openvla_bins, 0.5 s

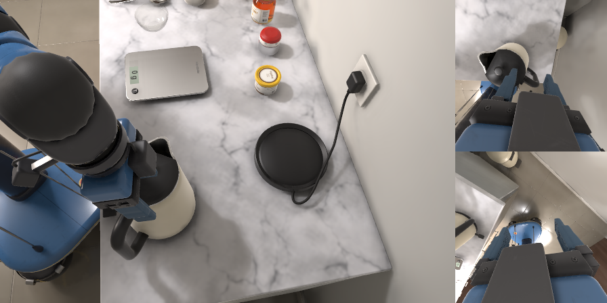R -323 329 385, -3 44 90, -57 73 -38, 94. L -121 60 474, 16 48 86, 8 87 -49, 58. Camera 1645, 3 -44 -90

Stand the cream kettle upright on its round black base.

128 128 128 128 128 128 255 98 148 121 112 108 61 156
